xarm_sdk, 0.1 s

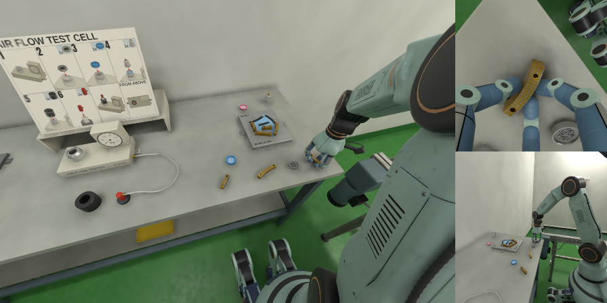R 337 -221 836, -1 1 -100, -33 94 1, 16, tips 0 -21 147, 12 7 147, -12 7 147. Base. Head -14 52. Camera 62 192 1364, 60 -15 -79, -24 -97 0
arm.set_servo_cartesian([336.6, -221.4, 835.9, 179.5, -0.1, -160.9])
arm.set_gripper_position(94)
arm.move_thumb(0.0, -20.7, 146.5)
arm.move_index(11.6, 6.5, 147.0)
arm.move_middle(-11.7, 6.8, 146.9)
base.move(0.0, 0.0, 0.0)
head.move(-14.0, 52.0)

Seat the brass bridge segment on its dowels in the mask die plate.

arm.set_servo_cartesian([336.6, -221.5, 835.9, 179.5, -0.1, -160.9])
arm.set_gripper_position(51)
arm.move_thumb(0.0, -20.8, 146.5)
arm.move_index(6.6, 3.5, 147.0)
arm.move_middle(-6.7, 3.8, 146.9)
base.move(0.0, -0.2, 0.0)
head.move(-14.1, 51.9)
